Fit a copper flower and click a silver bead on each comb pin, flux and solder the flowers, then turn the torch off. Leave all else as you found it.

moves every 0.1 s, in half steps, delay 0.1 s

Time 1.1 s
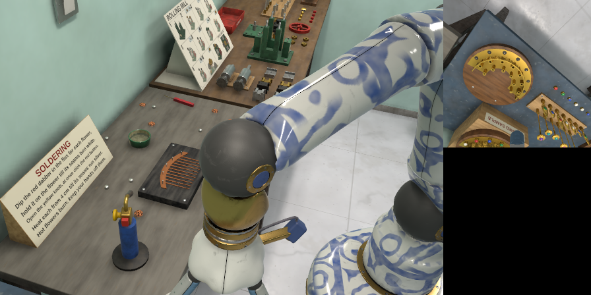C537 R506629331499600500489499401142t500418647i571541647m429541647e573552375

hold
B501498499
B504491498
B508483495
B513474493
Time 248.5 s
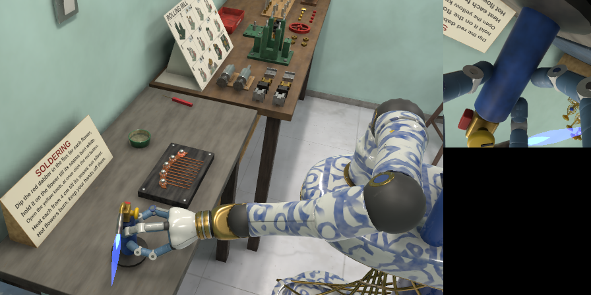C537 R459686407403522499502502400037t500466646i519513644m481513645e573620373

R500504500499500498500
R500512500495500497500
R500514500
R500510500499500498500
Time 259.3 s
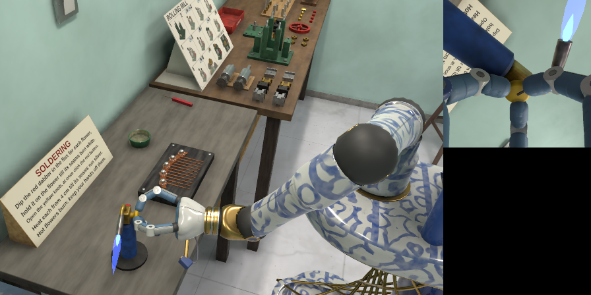C537 R462674410400500503500400492016t500484632i514506633m487510632e559604385

R500502500466500500500
R500502500487500500500
Ri483496490m513488489
hold
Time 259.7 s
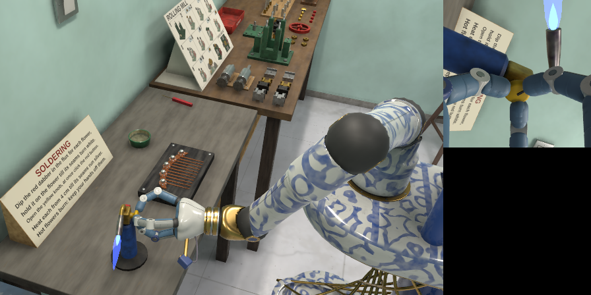C537 R462674410400500503500400508016t500484632i514506633m487510632e557603387

R501502502497500500500
R501504502480500501500
R501504502462500501500
R500504500450500499500i482497489m512487488
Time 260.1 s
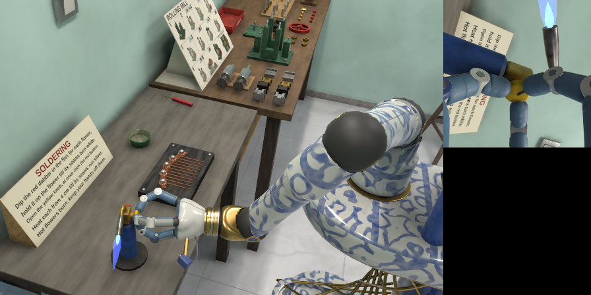C537 R462674410400499503501402522016t500484632i514507633m487510633e556602389

R500504500448500499500
R501504502449500501500e486494517
R501504502449500501500
R500506500449500501500
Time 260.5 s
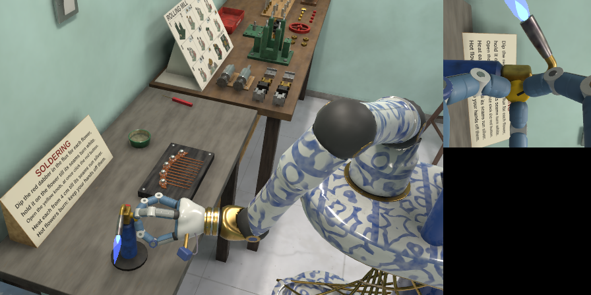C537 R462674410400499503502418557016t500485632i514507633m486509633e552599394

R501506502449500501500
R501506502450498499500
R501506502448498499500
R501506502448500499500
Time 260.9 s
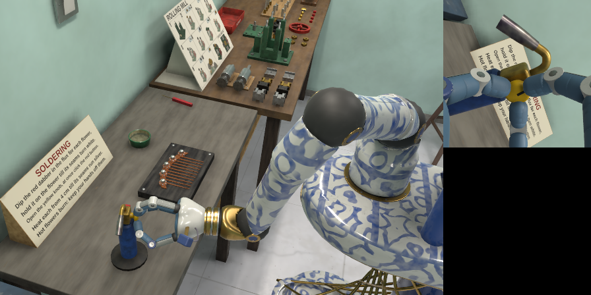C537 R462673410400499503503445583016t500485632i514507633m487509632e548597399

R500506500450500499500i482498489m512487488
R500506500450500499500
R502506499452500501500e489498515
R502506499469500500500
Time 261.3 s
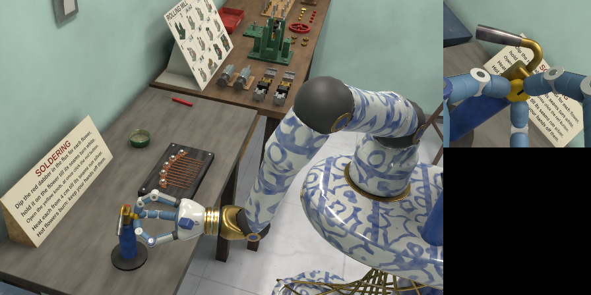C537 R462673410400499503503478597016t500485632i515506633m487510632e545596404

hold
Ri480500489m511485488
hold
Rt500506496i486497492m510491491
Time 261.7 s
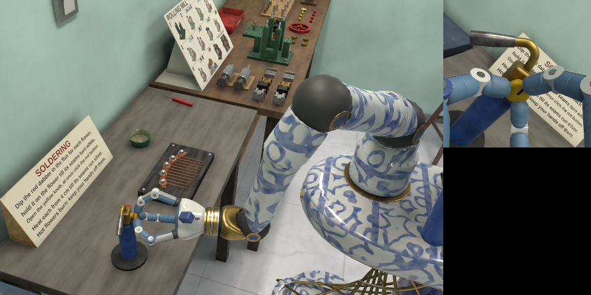C537 R462673410400499503503483598016t500485632i515506633m487510632e545596404

Rt500502499i494500498m503496498
Rt500499500i501500500m499500500
Rt500498500i501501500m499501500
Rt500498500i501501500m498501500
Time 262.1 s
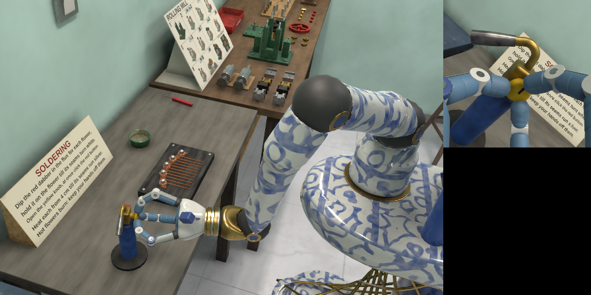C537 R462674410400500503503483599018t500484632i517506633m487510633e545596404

Rt500497500i501501500m497501500
Rt500495500i503503499m495502500
Rt500491500i507507499m492503500
Ri507508499m493502500
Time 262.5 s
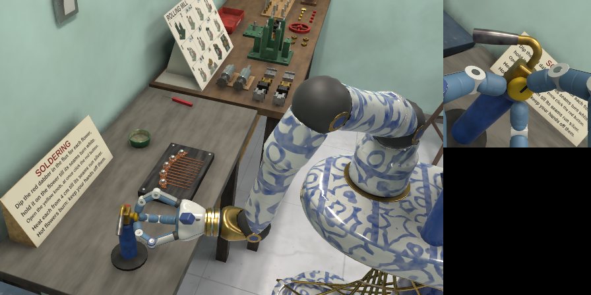C537 R462674410400500503503483599026t500479632i520508633m483512632e545596404

Ri504504500m495501500
Ri500501500
hold
R503500500
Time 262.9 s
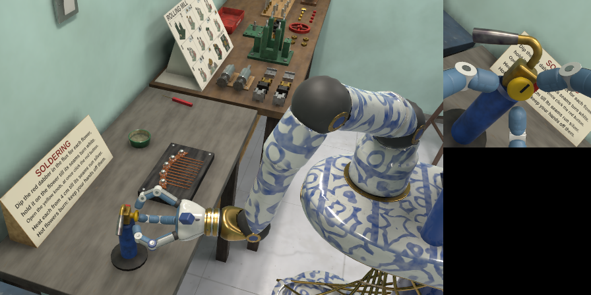C537 R462674410400500503503483598039t500473632i524514632m477514633e545596404

R513498500
R527498498
R543498498
R554498500
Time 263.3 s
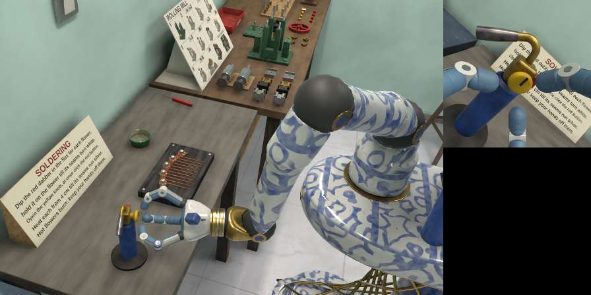C537 R467674410400500503503483599038t500473632i523514632m477514633e546595403

R557498500
R554498500
R543498498
R530498499
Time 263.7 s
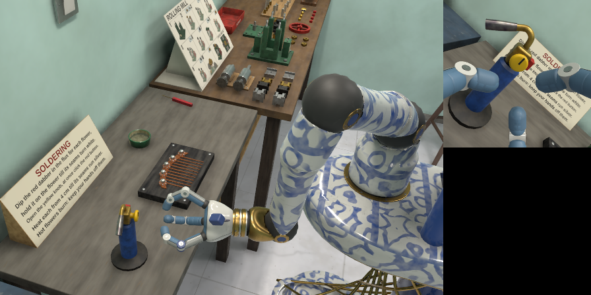C537 R479674409400500503503483599038t500473632i523514632m477514633e549593401

R517498499
R506500501
hold
hold
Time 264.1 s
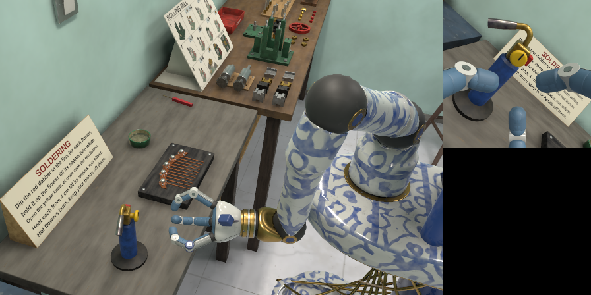C537 R481674409400500503503483598038t500473632i523514632m477514633e550593400

R493492501494500484500t500498500i502501500m497501500
R484482503488500466500t500493503i507504504m493504504
R475472505482498450500t500490507i512507510m488507510
R468468503480494438500t500484513i514508513m486508513
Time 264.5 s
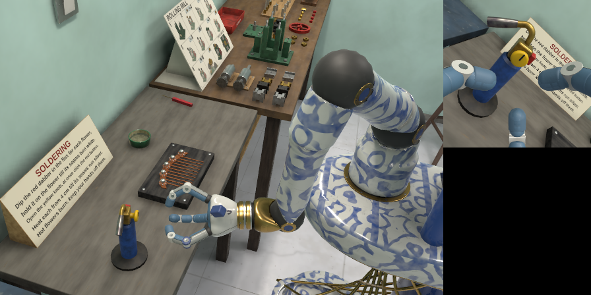C537 R478672410401516503501489599048t500468634i528516635m473516635e552585406

R464462501487486433500t500487510i511506509m489506509
R463458502492478431500t500492506i506503505
R460458502501472435500
R458460503508466437500
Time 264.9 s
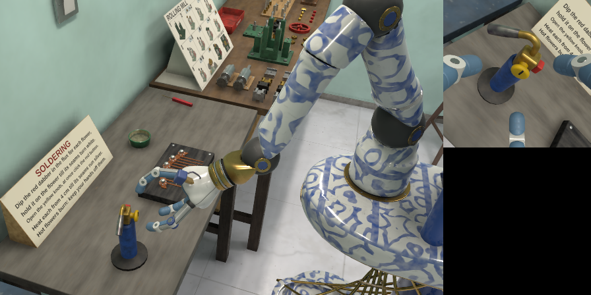C537 R471665410420559489487500599077t500454647i541523646m459523646e564563428

R461464503514460442500
R461464506521458447500
R461466503525456448500
R460474499528458449500
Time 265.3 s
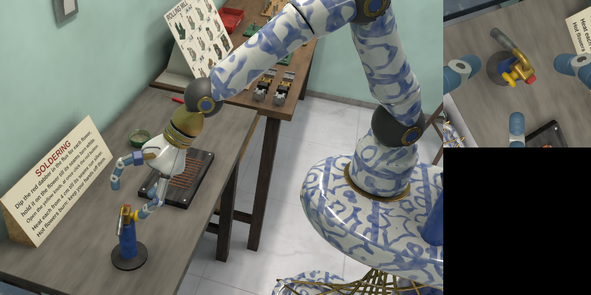C537 R463656410459589481455498589078t500454647i541523647m459523646e558564439

R462486501530460452500
R466498500530462455500
R477510498526470463500
R489516496520482473500
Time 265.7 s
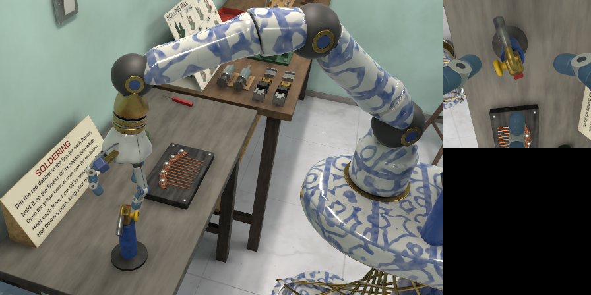C537 R457655411491599494434499575078t500454647i541523647m459523646e543577435

R497512497510492487500
hold
hold
hold
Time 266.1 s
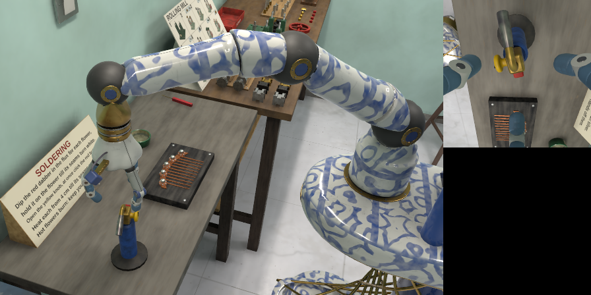C537 R456657411499600500429500571078t500454647i541523647m459523646e535589432

R502500499
hold
R502512499
R502532499500498497500
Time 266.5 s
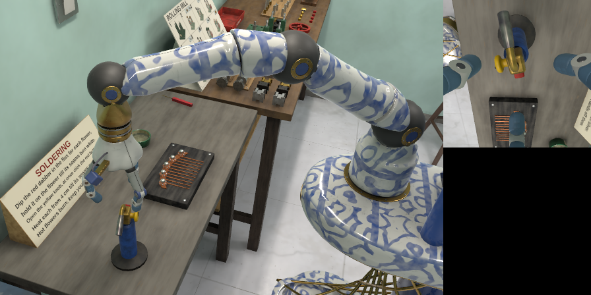C537 R457658411499600500430500571078t500454647i541523647m459523646e535589432

R503554500
R503570500
R503576500
R502574499
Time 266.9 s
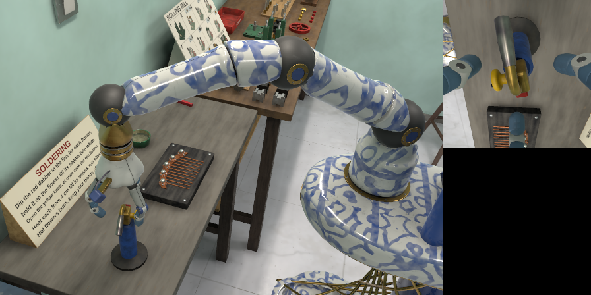C537 R457670411501600500429501570078t500454647i541523647m459523646e534591431

R500562500
R501544502
R501526502
R500510500
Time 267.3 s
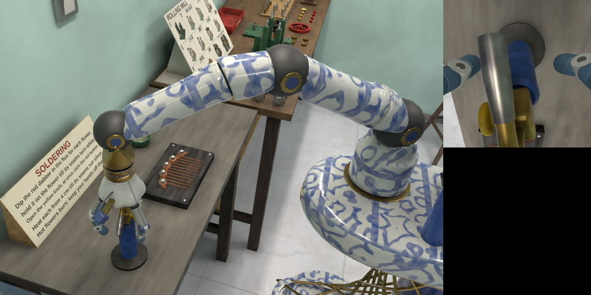C537 R457682411501600500429501570078t500454647i541523647m459523646e532595431

hold
hold
Rt500503500i497499500m502499501
Rt500505497i496498498m504498498
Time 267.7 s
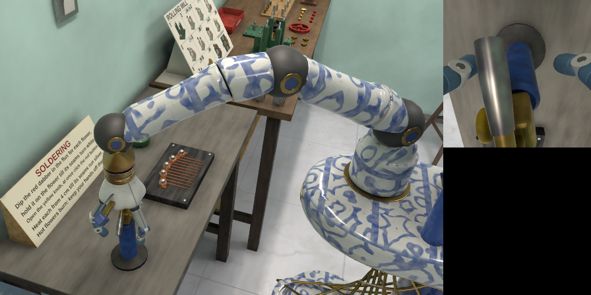C537 R457682411501600500429501570078t500454647i541523647m459523646e532596431

Rt500505496i496498497m504498497
Rt500505494i496497495m505498495
Rt500505494i495497494m505497494
Rt500506494i496497494m504497494
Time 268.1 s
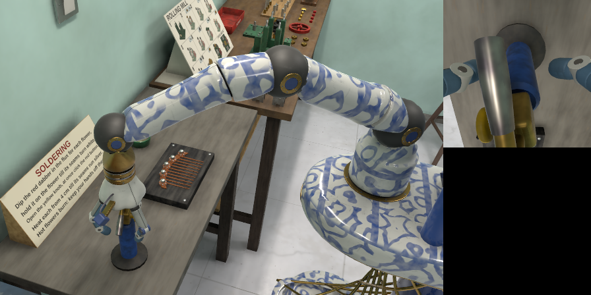C537 R457682411501600500429501570062t500462640i534520642m466520641e532596431

Rt500504495i496498494m504498494
Ri496498494m504498494
Ri496498495m504498495
Rt500501499i496498497m504498497
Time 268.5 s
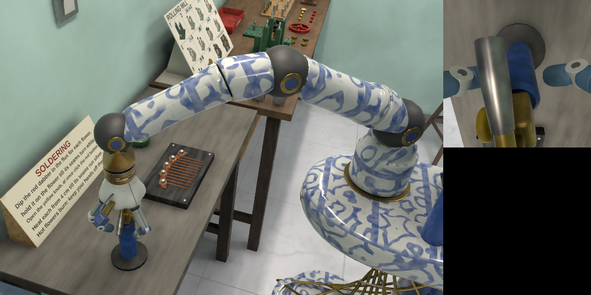C537 R457682411501600500429501570052t500466635i529517635m471517635e532596431

Rt500502498i496498499m504498499
Rt500503498m504498500
Rt500504498i495497500m504497500
Rt500504499i495497500m504497500
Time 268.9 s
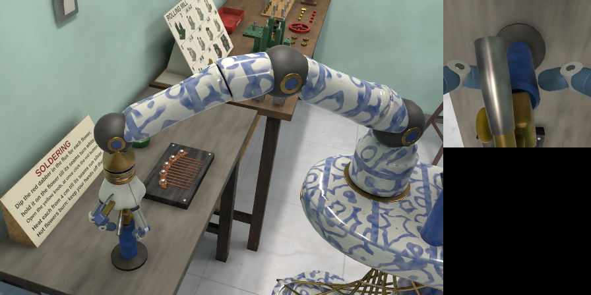C537 R457682411501600500429501570042t500469633i524514633m476514633e532596431

Ri495497500m504497500
Rt500502500i500500499m505497500
Rt500506500i500500499m500500499
hold
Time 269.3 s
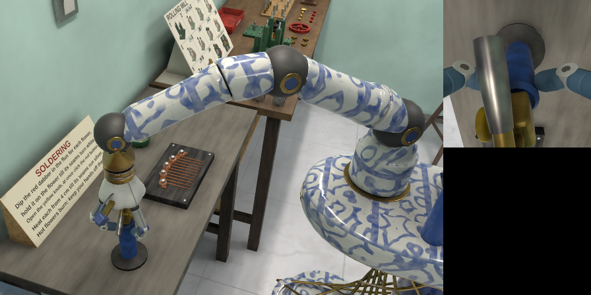C537 R457682411501600500429501570037t500473633i523513633m479512633e532596431

Rt500505500
Rt500501499i495497498m506497498
Rt500505496i488493493m513493493
Rt500510493i482490488m519490488
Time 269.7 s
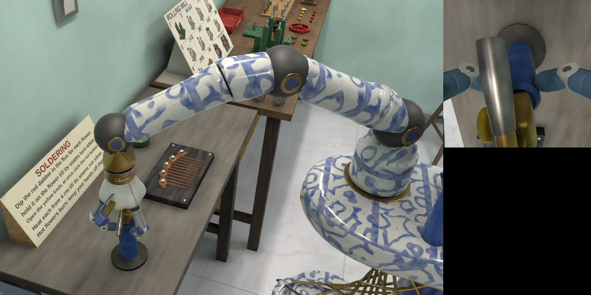C537 R457682411501600500429501570034t500476632i522512633m479512632e532596431

Rt500512493i482490488m519490488
Rm518491489
Ri482491489
hold
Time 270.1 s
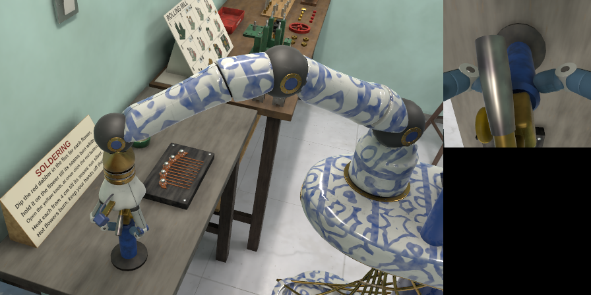C537 R457682411501600500429501570032t500476632i522512632m480511632e532596431

hold
hold
hold
hold
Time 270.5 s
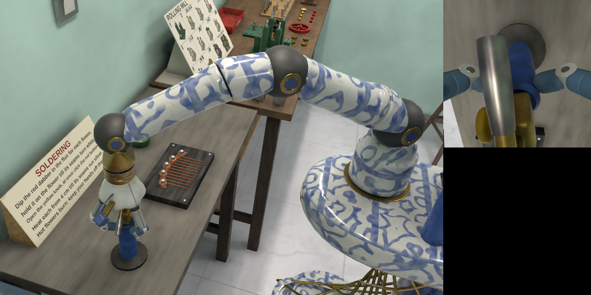C537 R457682411501600500429501570032t500477632i522512632m480511632e532596431

R502496499
hold
hold
hold
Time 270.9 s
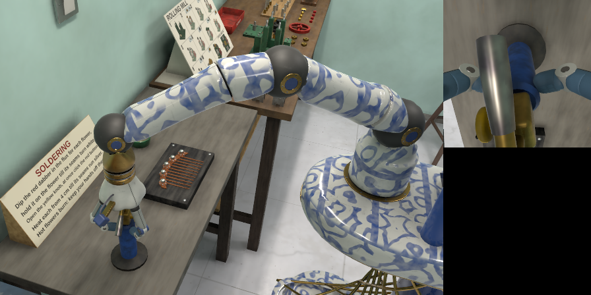C537 R457682410501600500429501570032t500476632i522512632m480511632e532595431

R501484502500498500500
R501472502500494500500
R500474500498480501500
R500484500498464501500
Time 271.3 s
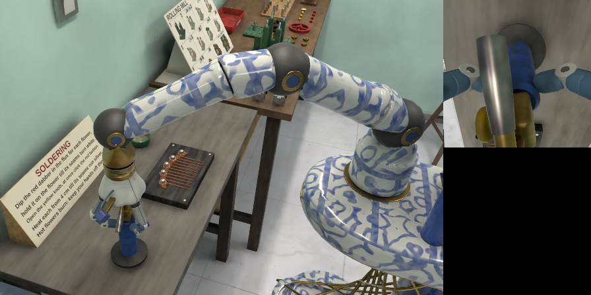C537 R457679411500600500424501565032t500476632i522512632m479511632e532594431

R500492500500454500500
R500494500500452500500
R502496499500450500500
R501496502500448500500
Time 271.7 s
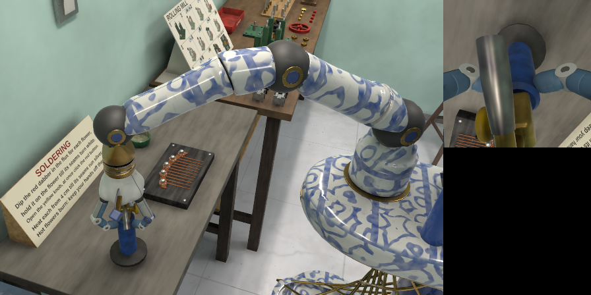C537 R457678410500600500408500540032t500476632i522512632m479511632e532594432

R502498499499448498500
R500498500499450498500
R500498500498450501500
R503496500498448501500
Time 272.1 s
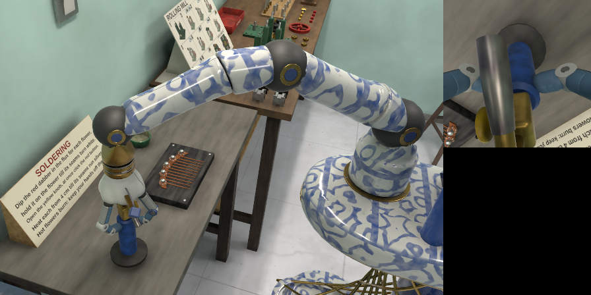C537 R457678410500600500400500498032t500476632i522512632m479511632e531594435

R502496499500448500500
R500496500499448498500
R500498500499448498500
R502498499500450500500
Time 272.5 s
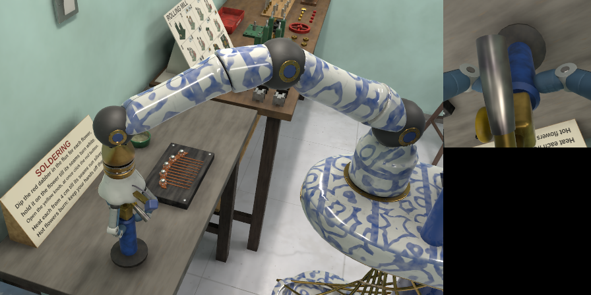C537 R457678410501600500408501460032t500476632i522512632m479511632e531594436

R502498499498448501500
R501496502498448501500
R501496502500448500500
R502498499500448500500e494506515
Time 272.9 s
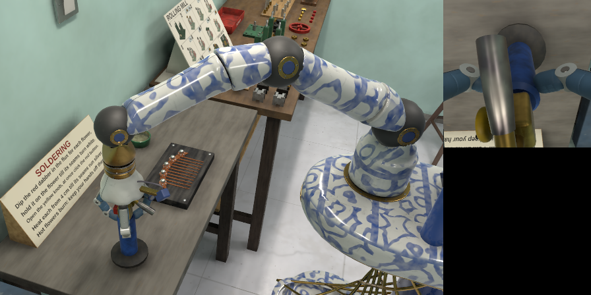C537 R457678411500600500427500432032t500476632i522512632m479511632e531594438

R502498499499450498500
R501496502499450498500
R500496500498448501500
R502496499498448501500
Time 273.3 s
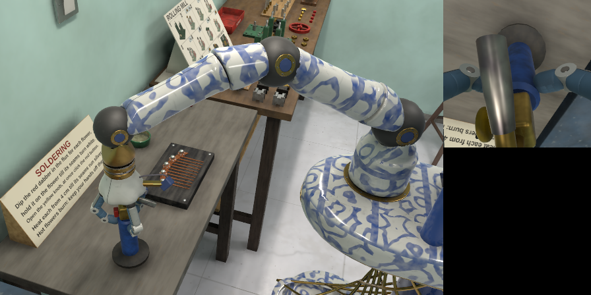C537 R457679410501600500462500407032t500476632i522512632m479511632e529596441

R502496499500448500500
R502498499500450500500
R500498500500450500500
R501496502500448500500i482492488m518492489
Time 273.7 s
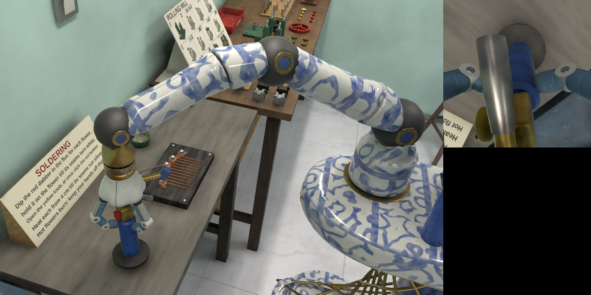C537 R457679410500600500500500400032t500476632i522512632m479511632e529596442

R502496499499448498500
R502498499497450500500
R500498500498450501500
R501496502500448500500
